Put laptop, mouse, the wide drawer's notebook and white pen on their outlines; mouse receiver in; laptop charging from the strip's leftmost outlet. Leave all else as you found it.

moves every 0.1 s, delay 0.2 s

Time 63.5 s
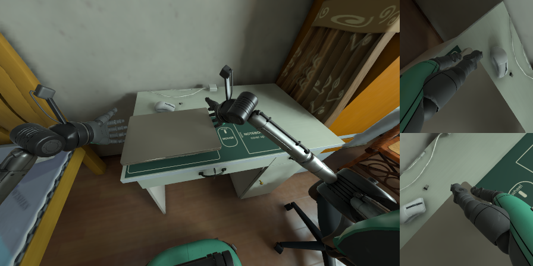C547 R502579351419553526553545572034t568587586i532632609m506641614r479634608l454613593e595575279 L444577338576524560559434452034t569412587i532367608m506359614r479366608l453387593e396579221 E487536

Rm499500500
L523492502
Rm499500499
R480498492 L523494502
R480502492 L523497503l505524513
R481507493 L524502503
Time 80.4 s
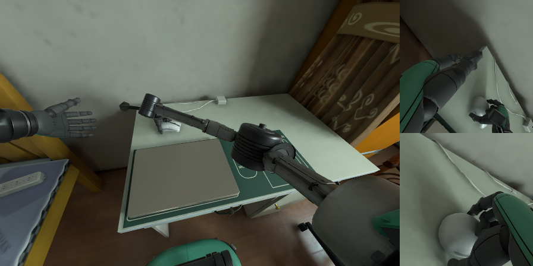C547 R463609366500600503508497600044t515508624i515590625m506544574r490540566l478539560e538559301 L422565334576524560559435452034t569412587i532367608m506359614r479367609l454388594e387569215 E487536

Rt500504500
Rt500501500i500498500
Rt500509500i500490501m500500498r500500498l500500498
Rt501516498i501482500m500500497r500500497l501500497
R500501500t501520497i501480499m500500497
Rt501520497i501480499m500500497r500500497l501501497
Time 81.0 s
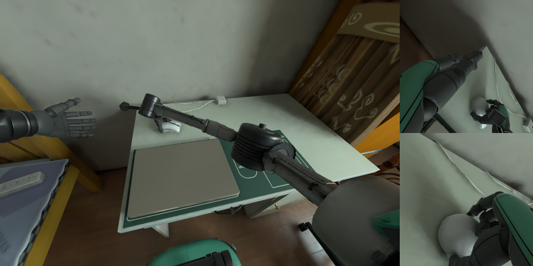C547 R463609366500600503508497600039t515512624i515589626m506544573r490540565l478539559e538559301 L422565334576524560559435452034t569412587i532367608m506359614r479367609l454388594e387569215 E487536

Rt501520497i501480499m500500497r500500497
Rm500500497l500500498
Rm500500497r500500497l500500498
hold
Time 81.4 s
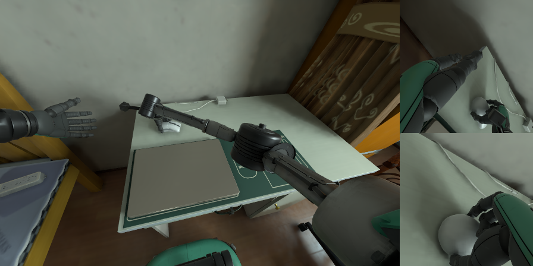C547 R463609366500600503508497600038t515513624i515588626m506544568r490540561l479540555e538559301 L422565334576524560559435452034t569412587i532367608m506359614r479367609l454388594e387569215 E487536

Rt502520497m500500497r500501497l500501498
hold
R502500499499498500500m500500497r500501498l500501498
R506500497499495500500
R512499494499491500500
R520499490499486500500t501520497m500501499r500501499l500501499
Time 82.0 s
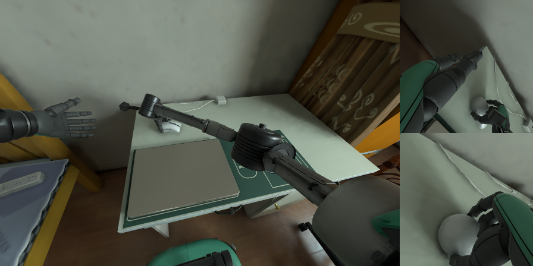C547 R463609366500600503506497600038t515513624i515588626m506544564r490541558l478541552e540560301 L422565334576524560559435452034t569412587i532367608m506359614r479367609l454388594e387569215 E487536

R525499487499482500500
R527500486500481500500
R527500487500481500500r499501499
R528501491499481500500
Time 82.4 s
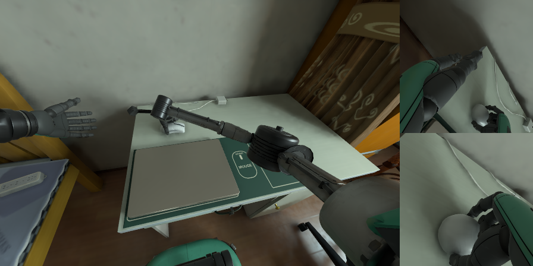C547 R471609361500600502485498599038t515513624i515588626m506545563r490542557l478542551e557563302 L422565334576524560559435452034t569412587i532367608m506359614r479367609l454388594e387569214 E487536

R529501496499480500500
R530501499499480500500e539492495
R530500500499481500500e536490495
R530500501499481500500e533490494
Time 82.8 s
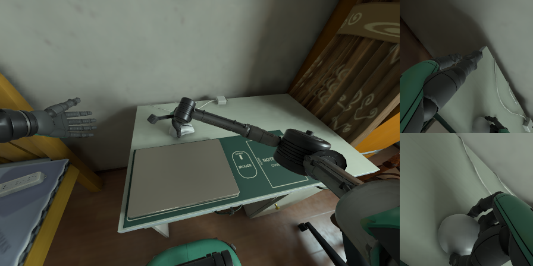C547 R483609358499600503458497591038t515514624i515588626m506545563r490542556l478542551e574562300 L422565334576524560559435452034t569412587i532367608m506359614r479367609l454388594e387569215 E487536

R530501502499481500500
R531500502499481500500
R530500502500481500500
R530500504500481500500
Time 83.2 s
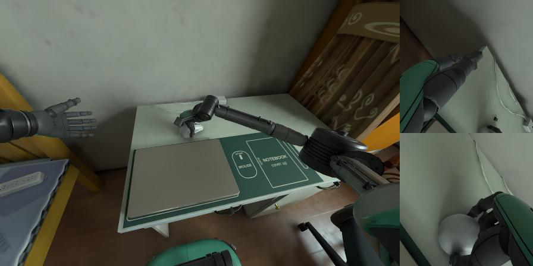C547 R495609358499600502435498576038t515514624i515588626m506545563r490542556l478542551e587558297 L422565334576524560559435452034t569412587i532367608m506359614r479367609l454388594e387569215 E487536

R530500506500481500500
R530500508500481500500
R529500509500481500500
R530500509499481500500
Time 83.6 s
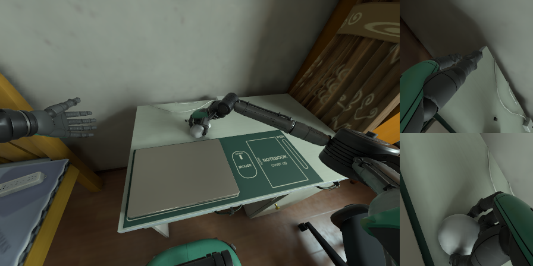C547 R507609360498600502417497555037t515514624i515588626m506545563r490542556l478542551e595555294 L422565334576524560559435452034t569412587i532367608m506359614r479367609l454388594e387569215 E487536

R529500508499480499500
R529500508500480499500
R529500507500480500500
R530500507500481500500t500519497i502480499r500501500
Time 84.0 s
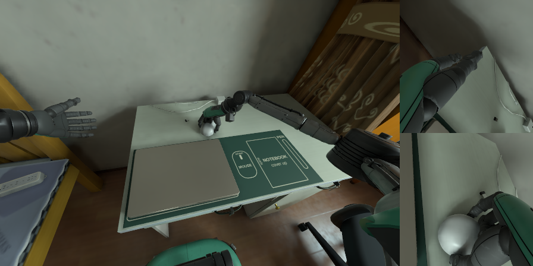C547 R519609364498600501405498530037t515514624i515588626m506545563r490542556l478542551e596555293 L422565334576524560559435452034t569412587i532367608m506359614r479367609l454388594e387569215 E487536

R530500506500481500500
R530500506500480499500
R530500506500480499500
R528500505500481499500e487492511
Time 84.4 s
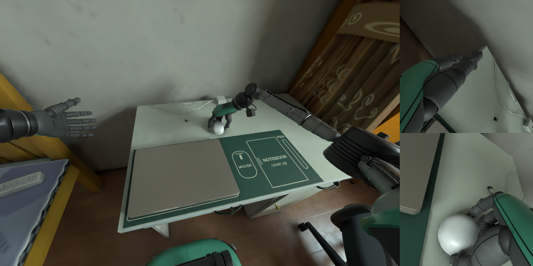C547 R532609367497600500400497503037t514514624i516588626m506545563r490543556l478542551e593554295 L422565334576524560559435452034t569412587i532367608m506359614r479367609l454388594e387569215 E487536

R524497503500484499500
R515493499500491499500
R508491494
R504492488t502520497i501479498
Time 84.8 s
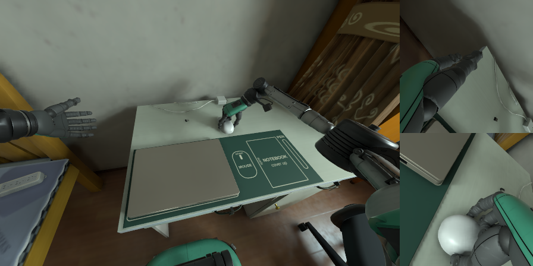C547 R542608368498600499402498479036t514515624i516587626m506545563r490543556l478542551e590552298 L422565334576524560559435452034t569412587i532367608m506359614r479367609l454388594e387569214 E487536

R505496482500500500500t503519496i501480497
R505499478t503519496i501480497
R505502477t503520496i502480497
R505503476
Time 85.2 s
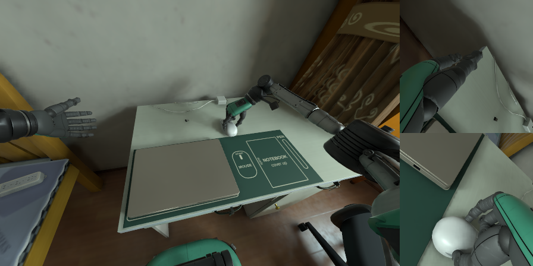C547 R544605363498600500403498478027t514520624i515581625m506545563r490543556l478542551e597551294 L422565334576524560559435452034t569412587i532367608m506359614r479367609l454388594e387569215 E487536

R505507476t503512498i502488498
R505511477t501503500i500497500m500500501r500500501l501499501
R504509480t500500501i499501501m500500502r500499502l501499502
R503505484t499502501i499499500m500499503r500499503l501499502
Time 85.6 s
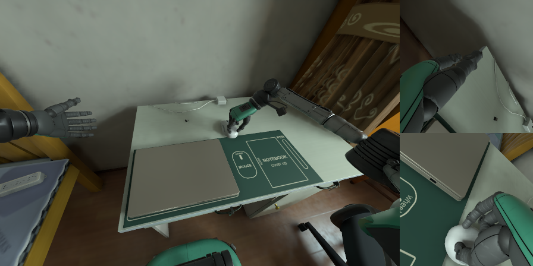C547 R547606352498600500403498478005t516535621i517565624m506545563r490543556l478542551e605551287 L422565334576524560559435452034t569412587i532367608m506359614r479367609l454388594e387569214 E487536

R502503489t499496502i499501501m500499511r500497509l501498508
R501501495t499499502i499499501r500498508
Rt499500501m500500507
Ri500496500
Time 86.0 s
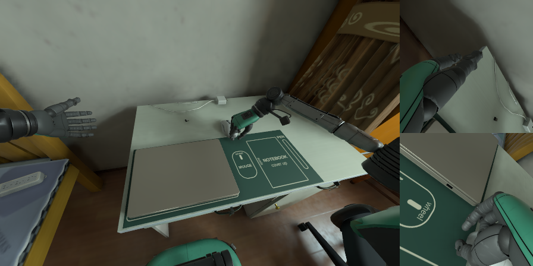C547 R548608348498600500403498478008t515533623i516567625m506543570r490540563l479540556e609551284 L422565334576524560559435452034t569412587i532367608m506359614r479367609l454388594e387569215 E487536

Rt500504500i500495500
Rt500504500i500495500
Ri500495500
Rt500503500i500495500
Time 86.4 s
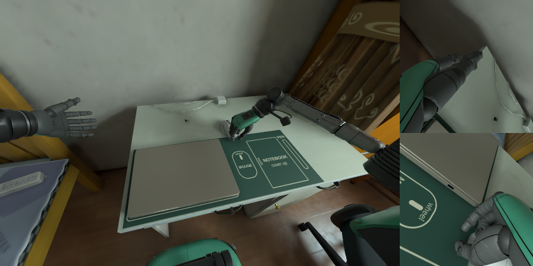C547 R548608348498600499403498478004t515535624i515564625m506543574r490540566l479539560e609551283 L422565334576524560559435452034t569412587i532367608m506359614r479367609l454388594e387569214 E487536

Rt500503500i501495500
Rt500503500i501495500
Rt500504500i501495500
Rt500492500i499506500
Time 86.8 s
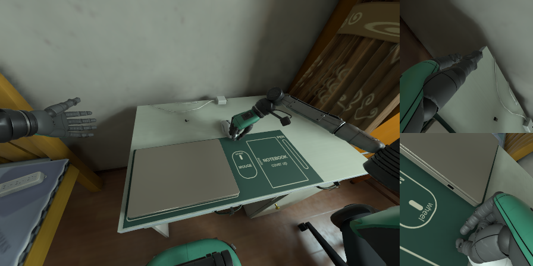C547 R548608348498600499403498478000t515539624i516558626m506543574r490540566l479539560e609551283 L422565334576524560559435452034t569412587i532367608m506359614r479367609l454388594e387569214 E487536

Rt500485500i499513500
Rt500480500i499518500
Rt500480500i499519500
Rt500481500i499519500
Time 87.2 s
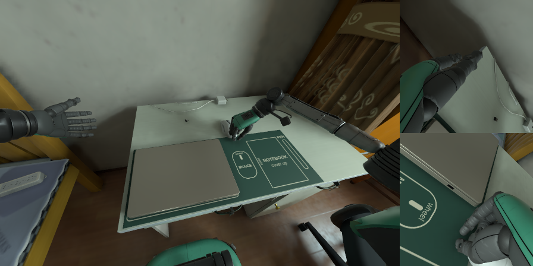C547 R548608348498600499403498478008t515530624i516564626m506544574r490540566l479539560e609551284 L422565334576524560559435452034t569412587i532367608m506359614r479367609l454388594e387569214 E487536

Rt500482500i500518500
Rt500482500i500518500
Rt500487500
Rt500492500
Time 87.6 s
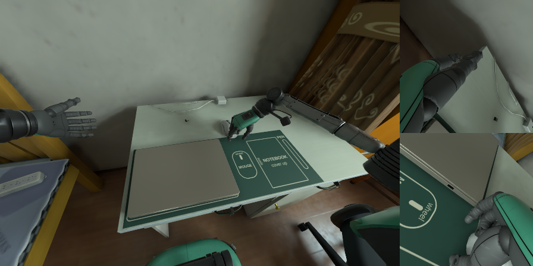C547 R548608348498600499403498478044t515507625i515588626m506544574r490540566l479539560e609551284 L422565334576524560559435452034t569412587i532367608m506359614r479367609l454388594e387569214 E487536

hold
hold
hold
R498500509
R496499518500501500500
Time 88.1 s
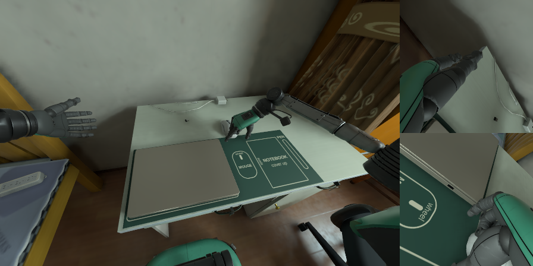C547 R548608348498600499403498478059t515496625i515597626m506544574r490540566l479539560e609551284 L422565334576524560559435452034t569412587i532367608m506359614r479367609l454388594e387569214 E487536

R494499523
R494499523500501500500
R494499523
R495499521500501500500
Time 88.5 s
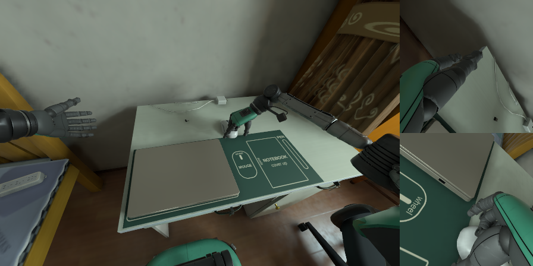C547 R546608355497600499402497479059t515496625i515597626m506544574r490540566l479539560e602553289 L422565334576524560559435452034t569412587i532367608m506359614r479367609l454388594e387569214 E487536

R497499514
hold
hold
hold
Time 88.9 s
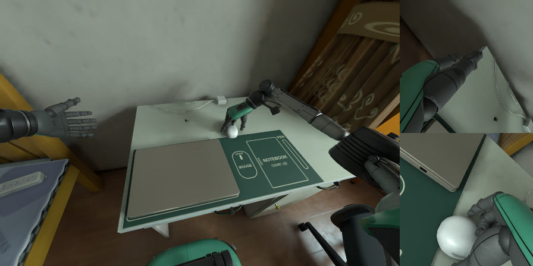C547 R544608362497600499402497480059t515496625i515597626m506544574r490540566l479539560e596553294 L422565334576524560559435452034t569412587i532367608m506359614r479367609l454388594e387569214 E487536

hold
R500501500
R501502499
R501504499
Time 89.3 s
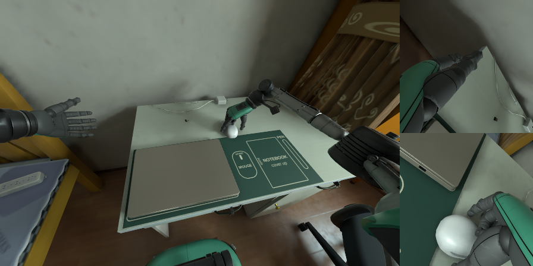C547 R544608362497600499402497480059t515496625i515597626m506544574r490540566l479539560e596553294 L422565334576524560559435452034t569412587i532367608m506359614r479367609l454388594e387569214 E487536

R501505499
R501506499
R500506499
R500499500
